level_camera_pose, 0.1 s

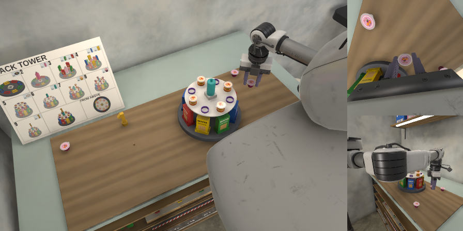R 268 776 769, 0 100 0, 96 0 -28, 35. Base. Camera 862, -4 78 62, 100 6 0
R567694442500600500596500472035 B500500500

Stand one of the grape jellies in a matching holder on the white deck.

R564682439500600500596500471031
